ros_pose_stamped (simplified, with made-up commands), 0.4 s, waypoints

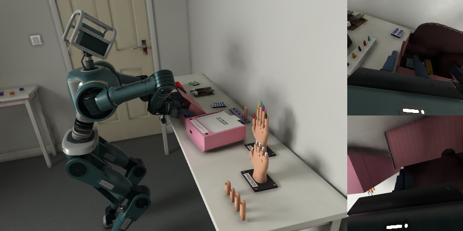R 501 -86 84, 94 -3 -33, 5 100 3, 1. L 477 72 95, 93 1 -36, 3 -100 4, 44. Base. Camera 203 -1317 662, 15 90 -42, 98 -20 -9
right_pose: {position: {x: 0.5012, y: -0.0863, z: 0.0836}, orientation: {x: 0.029, y: 0.816, z: 0.000, w: 0.577}}
right_gripper: {position: 0.0011}
left_pose: {position: {x: 0.4766, y: 0.0723, z: 0.0946}, orientation: {x: 0.823, y: 0.022, z: 0.568, w: 0.010}}
left_gripper: {position: 0.0439}
base: {forward: 0.0000, left: 0.0000, turn_left: 0.000}

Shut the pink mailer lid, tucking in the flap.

right_pose: {position: {x: 0.5017, y: -0.0863, z: 0.0830}, orientation: {x: 0.030, y: 0.816, z: 0.000, w: 0.577}}
right_gripper: {position: 0.0004}
left_pose: {position: {x: 0.4578, y: 0.1013, z: 0.1147}, orientation: {x: 0.876, y: -0.027, z: 0.482, w: -0.014}}
base: {forward: -0.0001, left: 0.0002, turn_left: 0.000}
